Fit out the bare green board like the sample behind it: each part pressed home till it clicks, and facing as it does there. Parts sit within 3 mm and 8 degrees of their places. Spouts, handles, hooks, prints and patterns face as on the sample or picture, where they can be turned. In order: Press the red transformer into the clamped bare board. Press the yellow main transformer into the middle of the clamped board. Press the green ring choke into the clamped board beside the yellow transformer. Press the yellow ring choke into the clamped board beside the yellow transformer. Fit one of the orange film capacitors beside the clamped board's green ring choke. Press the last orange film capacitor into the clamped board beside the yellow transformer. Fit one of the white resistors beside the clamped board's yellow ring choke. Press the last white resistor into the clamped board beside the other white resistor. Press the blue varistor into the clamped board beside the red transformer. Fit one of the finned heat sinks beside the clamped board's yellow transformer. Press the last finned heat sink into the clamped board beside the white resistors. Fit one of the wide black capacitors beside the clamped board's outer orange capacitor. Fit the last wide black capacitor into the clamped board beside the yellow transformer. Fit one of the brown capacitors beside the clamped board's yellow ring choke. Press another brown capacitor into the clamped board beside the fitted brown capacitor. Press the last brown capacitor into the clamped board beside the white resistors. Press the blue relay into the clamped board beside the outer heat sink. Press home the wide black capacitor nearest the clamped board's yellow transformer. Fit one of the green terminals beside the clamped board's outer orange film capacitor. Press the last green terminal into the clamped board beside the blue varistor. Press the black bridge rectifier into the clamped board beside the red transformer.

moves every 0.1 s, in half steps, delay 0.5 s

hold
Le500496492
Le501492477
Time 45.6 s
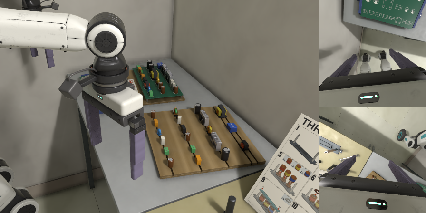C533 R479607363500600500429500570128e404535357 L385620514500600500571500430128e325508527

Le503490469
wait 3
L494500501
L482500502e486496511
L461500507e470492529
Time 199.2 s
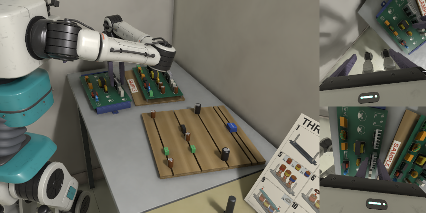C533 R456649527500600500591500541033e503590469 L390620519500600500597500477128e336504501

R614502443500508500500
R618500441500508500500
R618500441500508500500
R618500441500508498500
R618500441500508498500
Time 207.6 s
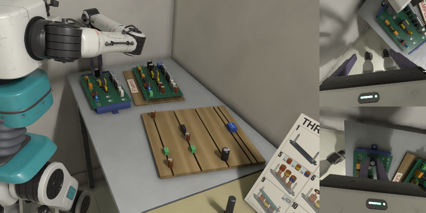C533 R429652554500600502591500541023e477590496 L390620519500600501597501477128e336504501

R500496500
R500488500
R500476500
R502460500
R503448497500502500500
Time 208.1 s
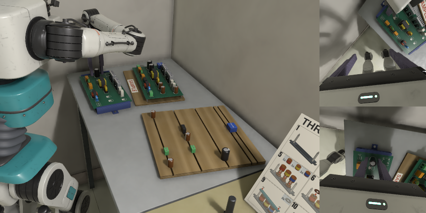C533 R428652554500600500591500541036e476590496 L390620519500600500597500477128e335504501

R513456487500510500500
R528476469500522500506
R552490447500538500500
R570498427500552500500
R579502414500560500500
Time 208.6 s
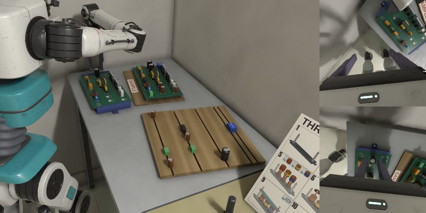C533 R429644554500600500591500541036e477586497 L390620519500600500597500477128e336504501

R584502409498564500500
R588500408498566500500
R587500406498566500500
R586502407498566500500
R587502406498568500500
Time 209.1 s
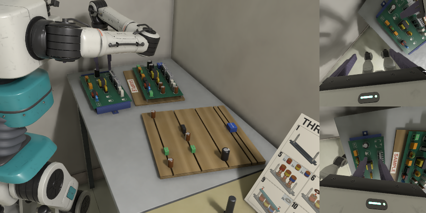C533 R441640541500600501600500509042e489587488 L390620519500600500597500477128e336504501

R587502406498566500500
R587500406498566500500
R586500409498566500500
R586500409498566500500
R588500408498566500500
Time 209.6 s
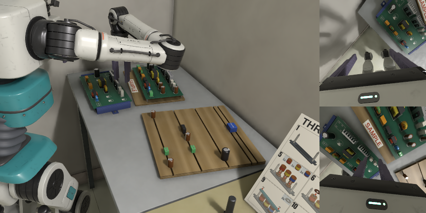C533 R468640513500600501582501443042e511584452 L390620519500600500597500477128e335504501

R587500406498566498500
R587500406498566498500
R587500406498564500500e455436412
R588498408500564500500
R588500408500566498500
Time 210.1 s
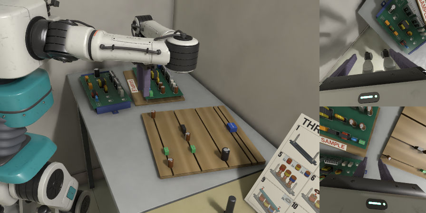C533 R492641488499600501533501406042e514565416 L390620519500600500597500477128e336504501

R587500406498566498500
R586500407498566500500
R586500409500566500500e470486468
R588500408500564498500e475494473
R586500409500564498500
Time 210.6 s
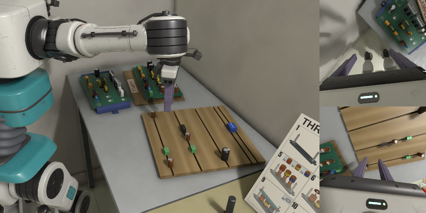C533 R516640463500600500471500404042e502548393 L390620519500600500597500477128e336504501

R584500411498564498500
R576502419498558500500
R564504430500548500500
R546510451500534498500e506514501
R530518471498522498500
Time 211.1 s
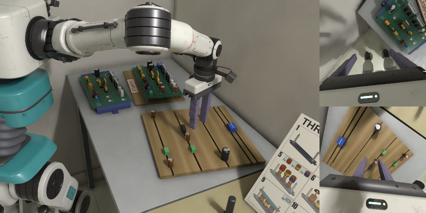C533 R540640437500600501420500440042e494544385 L390620519500600500597500477128e336504501

R515520486498510498500
R505516495
R500510500
hold
R500502500500500500500
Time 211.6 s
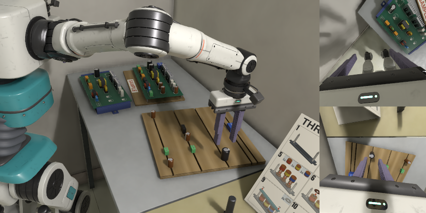C533 R555643421499600500403500476042e496546386 L390620519500600500597500477128e336504501

hold
hold
hold
R500512500
R500524498
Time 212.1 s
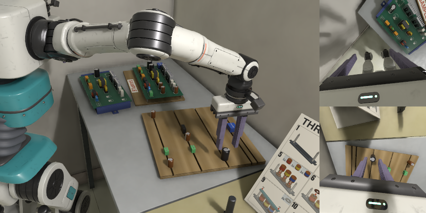C533 R556645421500600500403500477042e496547386 L390620519500600500597500477128e336504501

R500532500
R500532500
R500528500
R500518500500500500460
R500508500500500500460
R500502500500500500460
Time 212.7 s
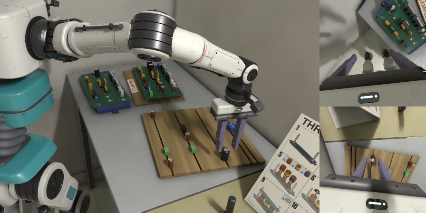C533 R556649420500600500403500478042e498548387 L390620519500600500597500477128e336504501

hold
R500500500500500500472
hold
R500498500
R498488500
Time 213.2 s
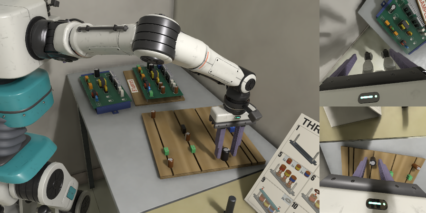C533 R556654420500600500403500477039e499549388 L390620519500600500597500477128e336504501

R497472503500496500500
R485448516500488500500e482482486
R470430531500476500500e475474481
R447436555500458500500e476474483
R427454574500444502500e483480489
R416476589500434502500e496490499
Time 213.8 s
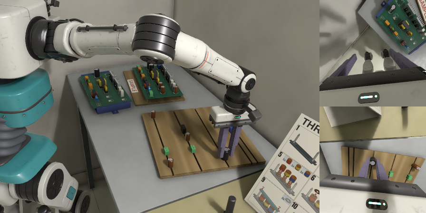C533 R556652420500600500403500477023e498548388 L390620519500600500597501477128e336504501

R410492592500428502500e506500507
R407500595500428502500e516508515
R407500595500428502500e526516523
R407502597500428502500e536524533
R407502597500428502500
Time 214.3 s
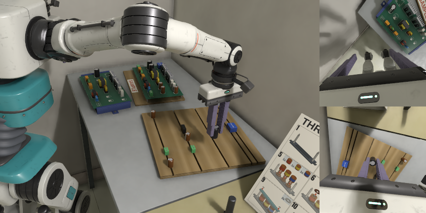C533 R542637434500600500417500444025e493542384 L390620519500600500597501477128e336504501

R407502595502428502500
R407500595502428502500
R407500595500428502500
R407500595500428500500
R409500596500428500500
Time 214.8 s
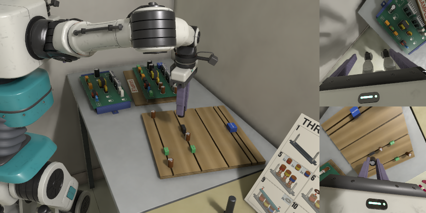C533 R517637460500600499473499404024e501547393 L390620519500600500597500477128e336504501

R407500597500428502500
R407502595500428502500
R407502595502428502500e485578643
R405500597502428502500e471556642
R405500595502426500500e458538639
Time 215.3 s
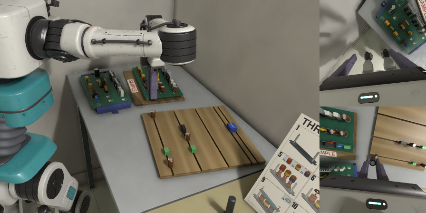C533 R491637486501600499541499409024e514567419 L390620519499600500597501477128e336504501

R405500595502426500500e450514630
R405500595500428502500e443492621
R409500595500430502500e439478610
R412502590502432502500
R423512577502440502500
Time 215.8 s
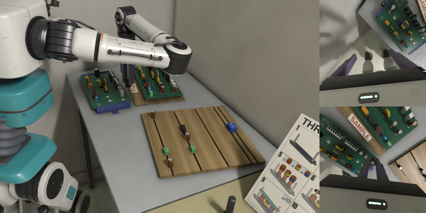C533 R465637512500600499590500456024e509586458 L390620519499600500597501477128e336504501

R438524563502452502500
R458534542502468502500
R477540524502484502500
R492538508502494502500
R498528502500498502500
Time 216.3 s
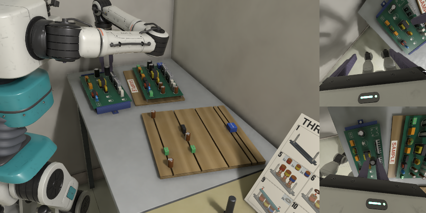C533 R441637537501600499598500521024e491584487 L390620519499600500597501477128e336504501

R500516500
R500508500
hold
hold
hold
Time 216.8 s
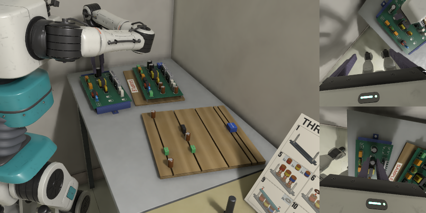C533 R433646545501600500591499541024e485586492 L390620519500600500597501477128e336504501

R502506498
R502512498
R500514500
R500512500
R500514500
hold
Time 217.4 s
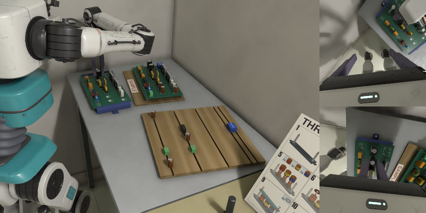C533 R433648545500600500591500541024e485588491 L390620519500600500597500477128e336504501

hold
hold
R500516500
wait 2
R500516500500492500500
R500516500500486500500
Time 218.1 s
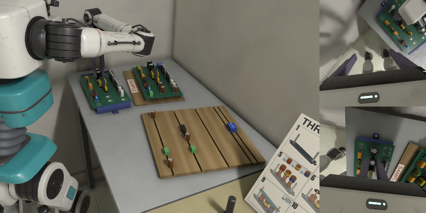C533 R433649545500600500591500541024e485588491 L390620519500600500597500477128e336504501

R500516500500490500500
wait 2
R502516500498514500500
R502516500498528500500
R502508498500522500500
hold
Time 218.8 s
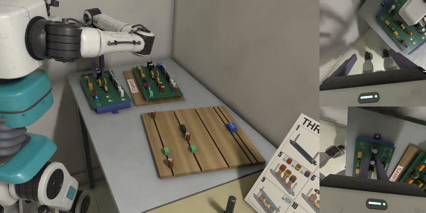C533 R433649545500600500588500547024e485588491 L390620519500600500597500477128e336504501

hold
hold
R501500496
R503494495
R503492495
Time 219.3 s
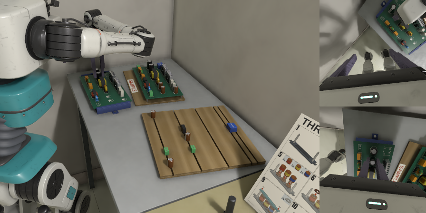C533 R433650545500600501593500537024e485589491 L390620519500600500597500477128e336504501

hold
R503496495
R503500495
R503502495
R503504495
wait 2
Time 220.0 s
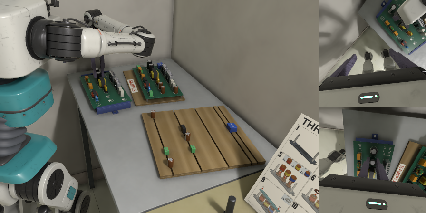C533 R433650545500600501593500536024e485589490 L390620519500600500597500477128e336504501

hold
R503498495
R503494495
R503492495
R501492496498504498500
R501496496
R501500496
R503502495
R503504495
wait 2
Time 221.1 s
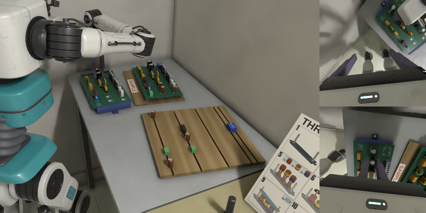C533 R433650545500600501593500536024e485589491 L390620519500600500597500477128e336504501

hold
R503498495
R503494495
R503492495
hold
R503496495
R503500495
R503502495
R503504495
hold
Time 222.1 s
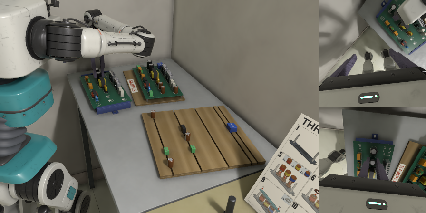C533 R433650545500600501593500536024e485589490 L390620519500600500597500477128e336504501

hold
hold
R501504496
R500502498498504498513
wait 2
R500502500500502500500
R500498502
R500488500
R500478500
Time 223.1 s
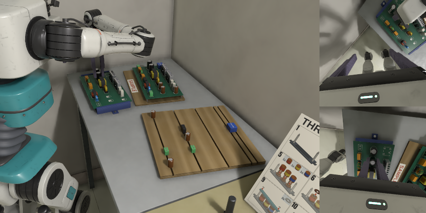C533 R433651545500600500593500536036e485589491 L390620519500600500597500477128e336504501

R503464497
R506454492
R521464477500502500500
R540482458
R563492433498504500500
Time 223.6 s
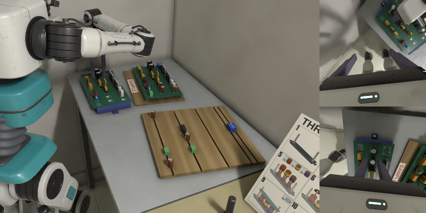C533 R433648545500600500594500535037e485588491 L390620519500600500597500477128e336504501

R579498414498504500500
R587500406500506500500
R589500404500506500500
R589500402498506500500
R589502402
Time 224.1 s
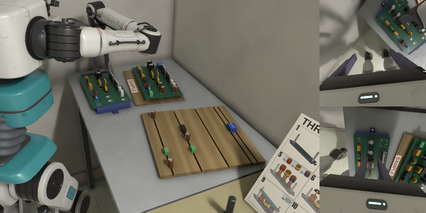C533 R441641535500600500594500533037e494585483 L390620519500600500597500477128e336504501

R591502402498504498500
R591500402498506498500
R589500402498506500500
R587500404498506500500
R581502414
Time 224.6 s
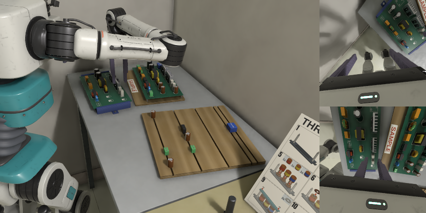C533 R466641509500600501596500529037e512580450 L390620519500600500597500477128e336504501

R570508427500504500500
R550518448
R531526466498502498500
R515526484
R505520495
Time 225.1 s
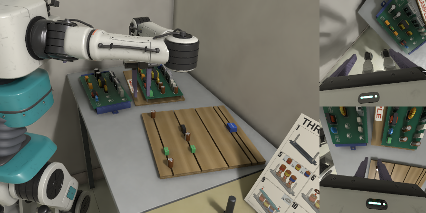C533 R489641484500600500597500524037e513564413 L390620519500600500597500477128e336504501

R500512500
R500506500
hold
R500500500
hold
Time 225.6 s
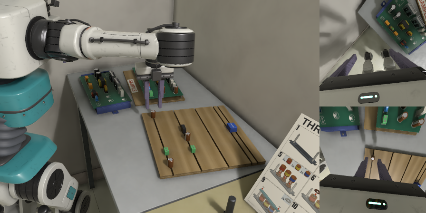C533 R497647475500600500597500523037e510559404 L390620519500600500597500477128e336504501

hold
R500510500500502500500
R500520500500504500500
R500526500
R500528502
R500524500
R500518500
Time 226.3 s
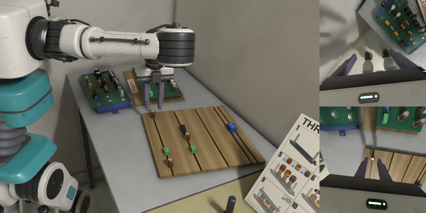C533 R497648476500600500597500522037e510559405 L390620519500600500597500477128e336504501

R500510500
R500506500500502500464
hold
hold
hold
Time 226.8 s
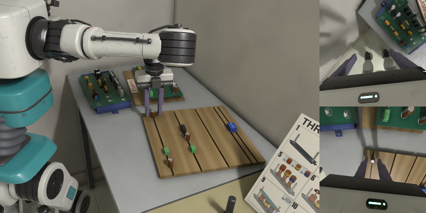C533 R497654476500600500598500521037e511560407 L390620519500600500597500477128e336504501

R500498500
R498488500
R497474503502498500500e496502491
R484454510
R466442522500496500500
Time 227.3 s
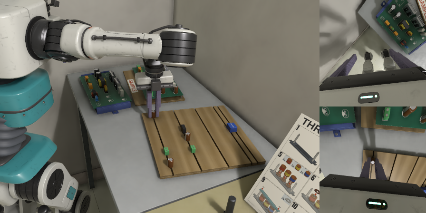C533 R497656476500600500598500520017e511561407 L390620519500600500597500477128e336504501

R441452540498492500500
R421470557498488500500
R406486566500486500500
R401496570500488502500
R399500568500488502500e501556631
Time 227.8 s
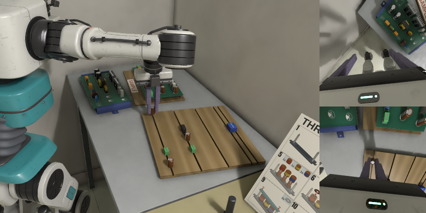C533 R495648477501600501598499521016e511561407 L390620519500600500597501477128e336504501

R400502568500486500500
R410504563502488500500
R422510553500490502500
R445520537500492502500
R466528522
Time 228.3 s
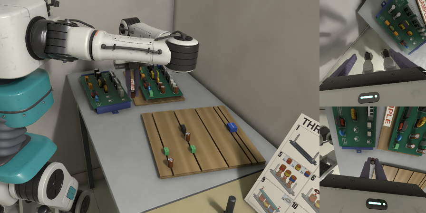C533 R471642493500600500595500532016e515576436 L390620519500600500597501477128e336504501

R484526510502498500500
R495520505
R498514500
hold
R500502500
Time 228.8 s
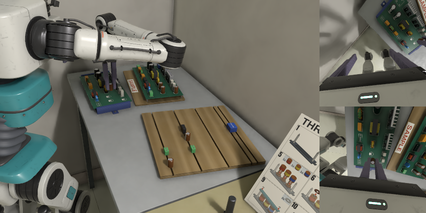C533 R451646507500600499591500541016e508586460 L390620519500600500597501477128e336504501

hold
hold
hold
R502506498
R502512498
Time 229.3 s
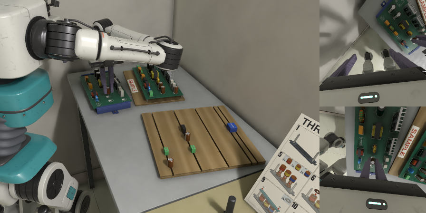C533 R449650508500600500591500541016e508587461 L390620519500600500597500477128e336504501

R500514500
R500512500
R500508500
hold
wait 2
R500506500
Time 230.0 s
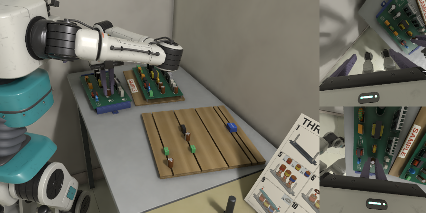C533 R450652508500600500591500541016e508588460 L390620519500600500597500477128e336504501

R500512498
R500518498
R500524498
R502530498
R502534498
R502536498
R501534496
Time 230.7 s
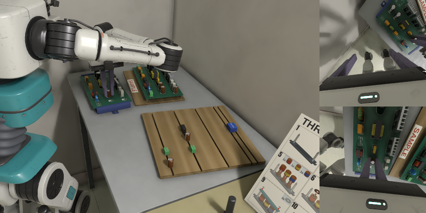C533 R450653508501600501591499541016e508588460 L390620519500600500597500477128e336504501

hold
hold
R502518498
R500506498496500501513
R500504498498500500500
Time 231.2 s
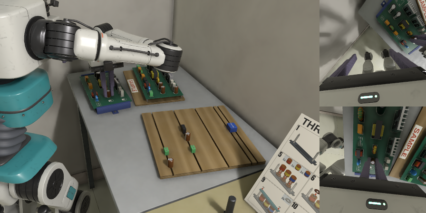C533 R449654508500600501591499541017e508589460 L390620519500600500597500477128e336504501

R500502498
hold
hold
R500490502
R500476500
R502458498
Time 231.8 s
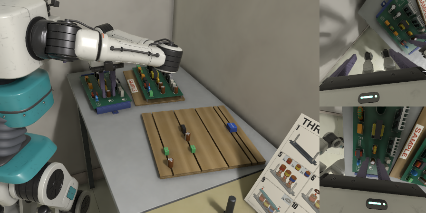C533 R449654508500600500591500541030e508589460 L390620519500600500597501477128e336505501

R507450494
R524460480500502500500
R543476466500504500506
R566488446498504500500
R581498430498506500500
